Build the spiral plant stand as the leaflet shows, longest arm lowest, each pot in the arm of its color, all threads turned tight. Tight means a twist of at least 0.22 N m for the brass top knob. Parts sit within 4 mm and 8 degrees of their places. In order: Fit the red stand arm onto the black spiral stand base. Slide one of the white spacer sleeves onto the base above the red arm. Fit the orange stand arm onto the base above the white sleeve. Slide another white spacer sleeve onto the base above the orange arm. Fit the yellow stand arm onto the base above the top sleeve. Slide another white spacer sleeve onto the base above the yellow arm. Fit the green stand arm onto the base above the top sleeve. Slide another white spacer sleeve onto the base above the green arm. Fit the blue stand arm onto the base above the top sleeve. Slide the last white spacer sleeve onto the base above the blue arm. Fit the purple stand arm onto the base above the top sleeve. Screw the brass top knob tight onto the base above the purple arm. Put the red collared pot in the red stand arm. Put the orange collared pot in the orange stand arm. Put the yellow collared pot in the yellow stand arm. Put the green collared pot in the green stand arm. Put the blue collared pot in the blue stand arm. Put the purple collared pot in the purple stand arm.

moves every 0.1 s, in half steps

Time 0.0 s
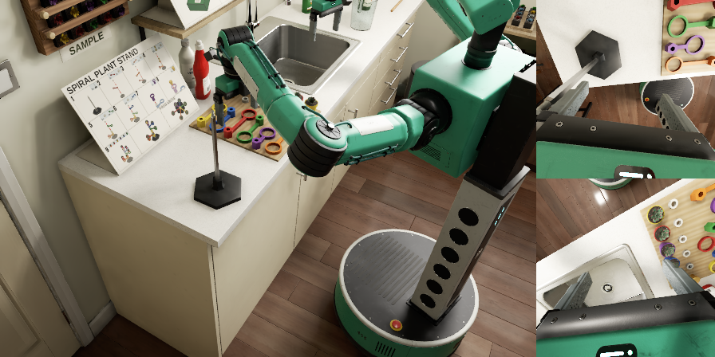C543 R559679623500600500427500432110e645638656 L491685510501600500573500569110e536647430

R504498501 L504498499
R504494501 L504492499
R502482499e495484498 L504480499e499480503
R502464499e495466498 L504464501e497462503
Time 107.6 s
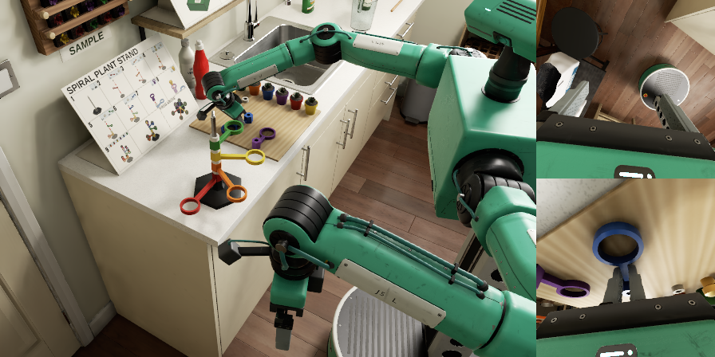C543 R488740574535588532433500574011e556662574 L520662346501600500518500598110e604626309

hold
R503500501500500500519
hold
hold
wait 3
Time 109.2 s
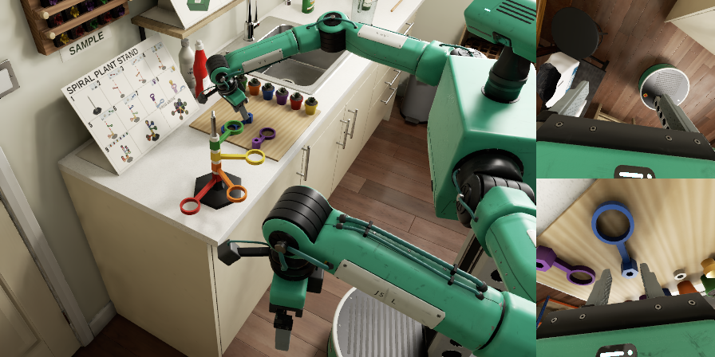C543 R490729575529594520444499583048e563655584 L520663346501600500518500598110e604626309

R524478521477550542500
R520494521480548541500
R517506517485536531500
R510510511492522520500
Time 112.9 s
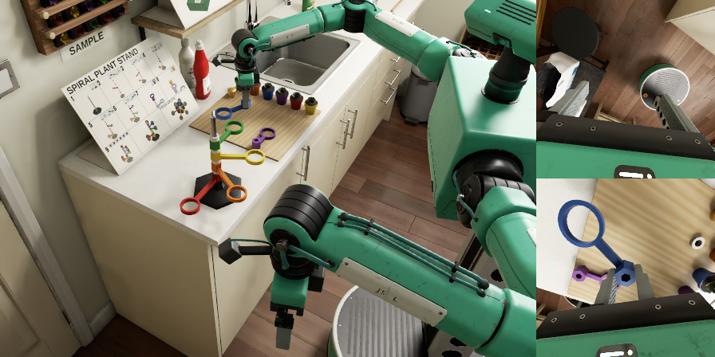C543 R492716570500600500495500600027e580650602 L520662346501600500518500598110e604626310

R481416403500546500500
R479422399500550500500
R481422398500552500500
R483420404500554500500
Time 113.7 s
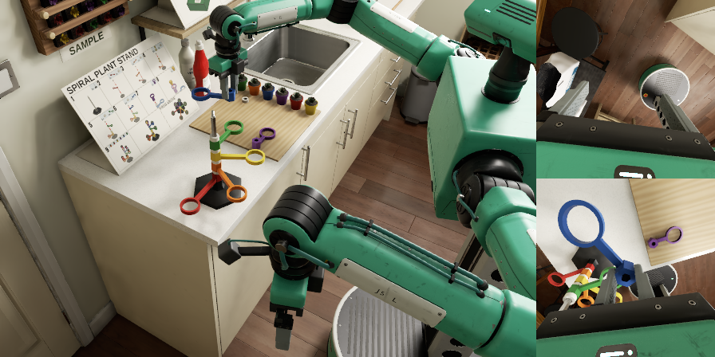C543 R483683532501600500562500578027e563632579 L520662346501600500518500598110e604626309

R483410410501556502500
R485416408501558502500
R483420404500564500500
R481440403498568501500
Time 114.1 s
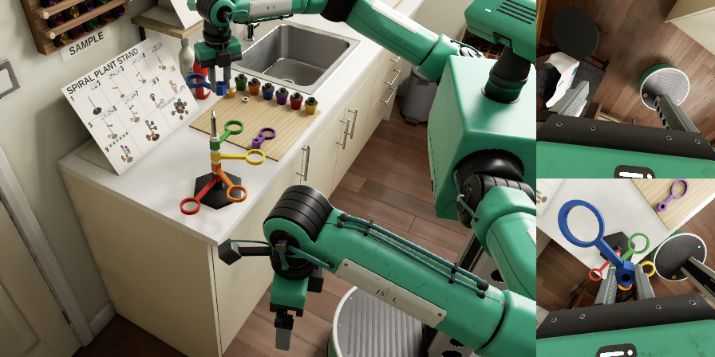C543 R478663509501600500592499538027e557622560 L520662346501600500518500598110e604625309

R482470407498566501500
R487498426500554500500
R492512452501538502500
R496514478501522502500
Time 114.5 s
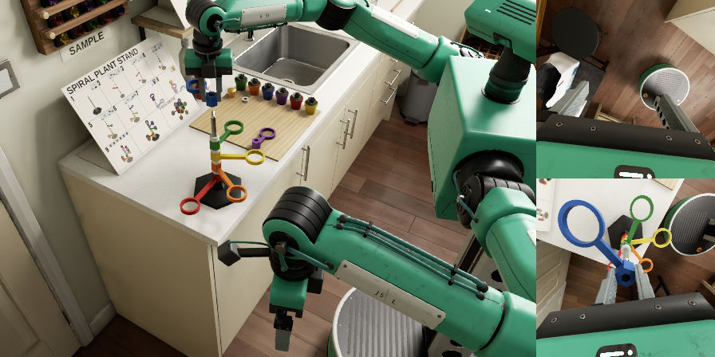C543 R474663494500600500600500504027e553620545 L520663346501600500518500598110e604625310

R502508495498510501500
hold
hold
R503498501
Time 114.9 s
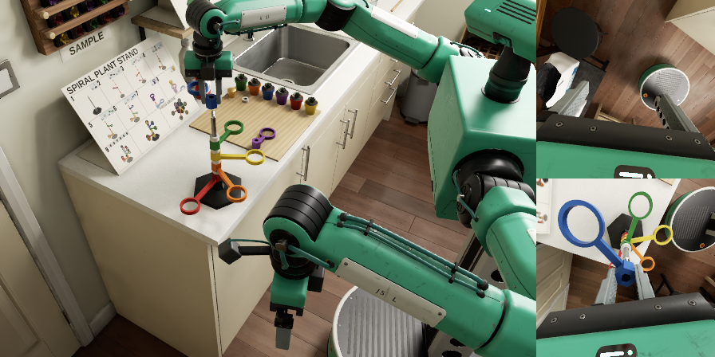C543 R474664494500600500600500502027e553621544 L520662346501600500518500598110e604625309

R503502501e494498496
R505508502
R505514502
R504520505
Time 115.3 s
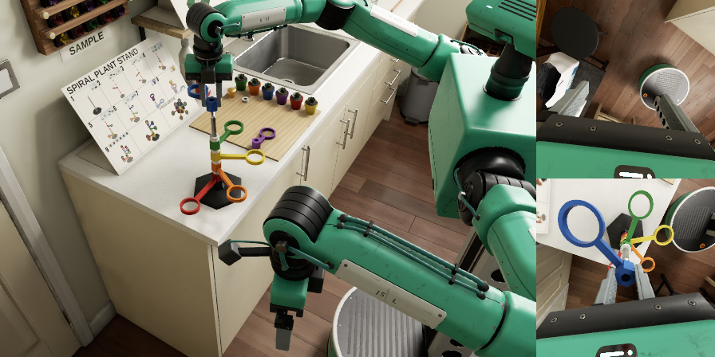C543 R474666494500600500600500502027e552621545 L520663346501600500518500598110e604625309

R503524503
R503532501
R503544501
R503558503
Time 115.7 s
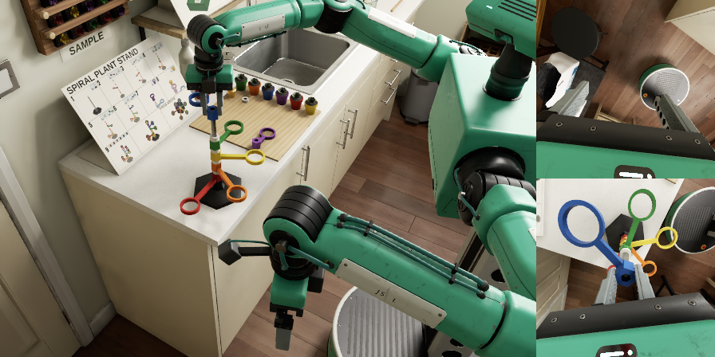C543 R474674494501600500600499502027e552624547 L520662346501600500518500598110e604625309

R503566501
R503562501
R503548501
R503530501
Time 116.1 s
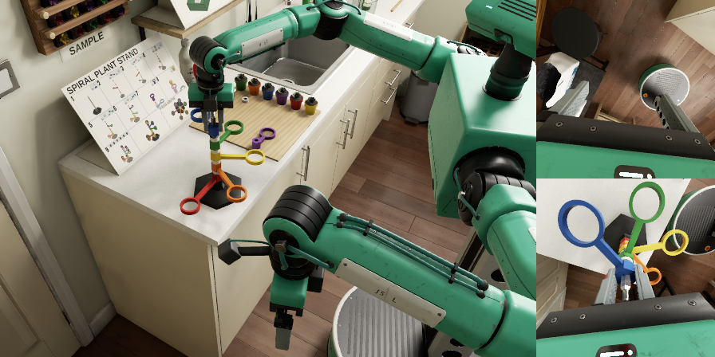C543 R474687494500600500600500502027e550630549 L520662346501600500518500598110e604625309

R503516501
hold
hold
R503500501500500500516
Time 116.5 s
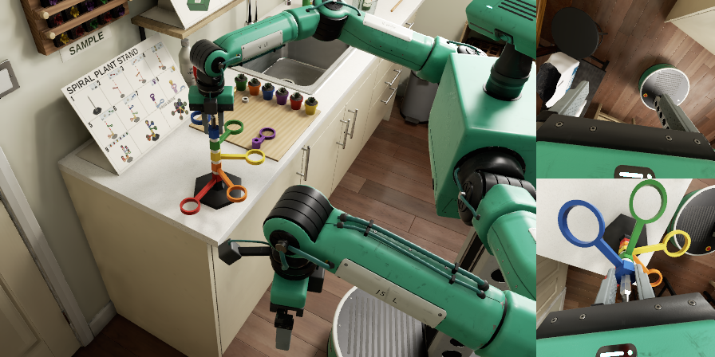C543 R474688494500600500600500502027e550631549 L520662346501600500518500598110e604625309

hold
hold
hold
R503494503
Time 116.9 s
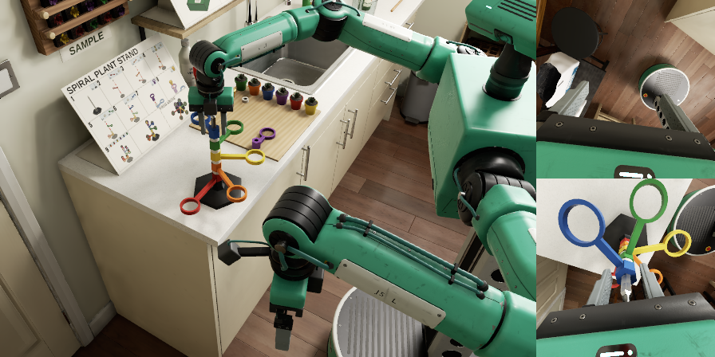C543 R474688494500600500600500502043e550631549 L520663346501600500518500598110e604625309

R503480503
R503466508
R502458525
R501458551
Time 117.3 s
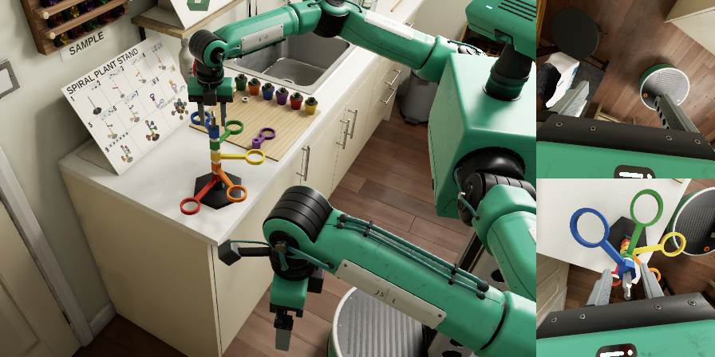C543 R474683496500600500600500502043e551628550 L520663346501600500518500598110e604625309

R499474587
R498492615
R501512629
R505524628500502500500
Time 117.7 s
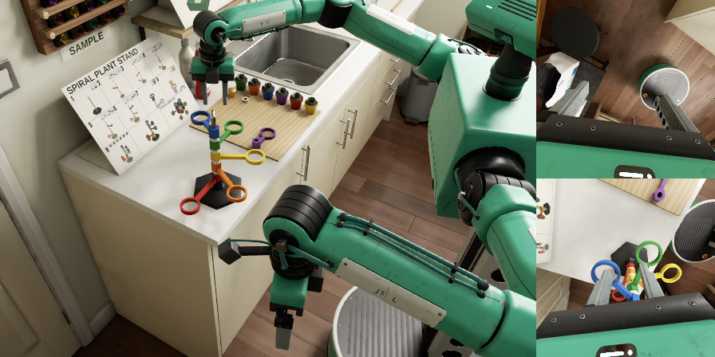C543 R474681521500600500600500502043e556628563 L520662346501600500518500598110e604625309

R512536625
R519544620
R527552618
R530556615
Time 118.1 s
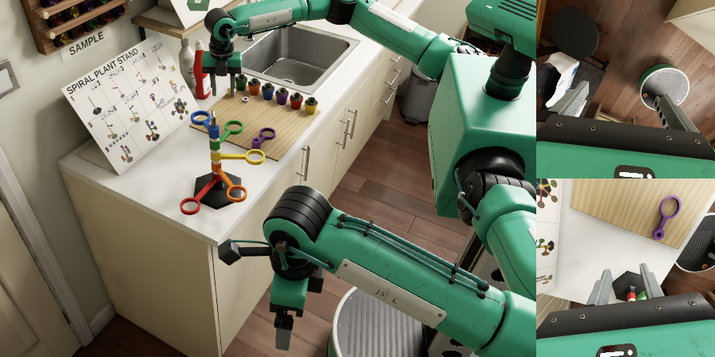C543 R478692546500600500600500501043e563633580 L520662346501600500518500598110e604625309

R529560613e539526563
R527564612
R526564610
R524564610500502500500
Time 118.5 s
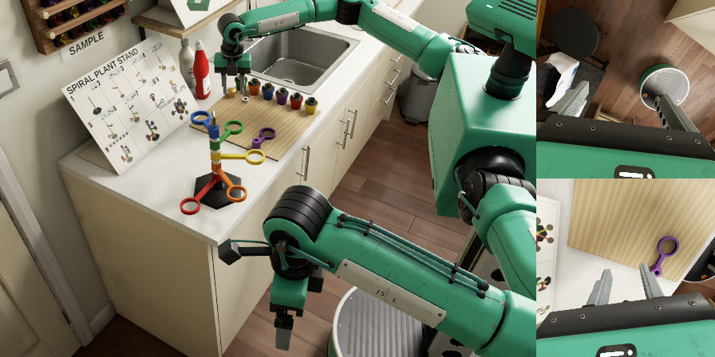C543 R484705569500600500600500501043e572639593 L520662346501600500518500598110e604625309

R520564612
R519566614
R520564610
R519562608
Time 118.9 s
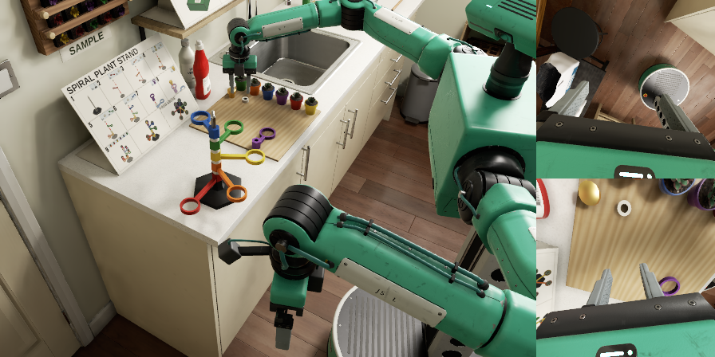C543 R488719593501600500600499500043e579647601 L520662346501600500518500598110e604625309

R516560605
R514554593
R509540567
R506524542
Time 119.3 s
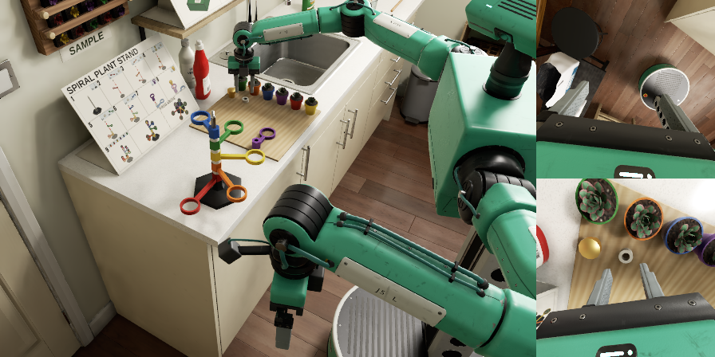C543 R490729609501600499600499500043e581654603 L520662346501600500518500598110e604625309

R504508518
hold
hold
R503498501
R503500501
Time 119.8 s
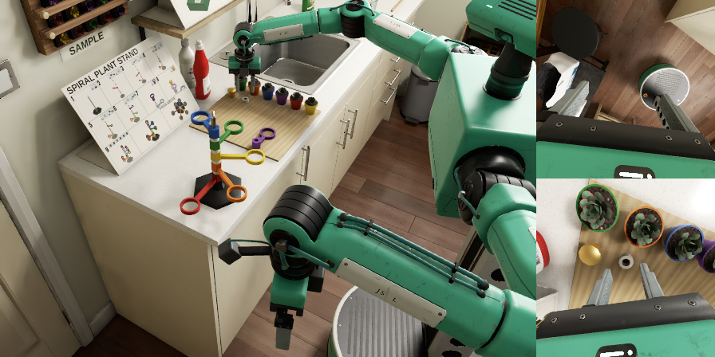C543 R490731611500600500600500500043e581655603 L520662346501600500518500598110e604625309

R503508501
R502518499
R502534499
R502544499
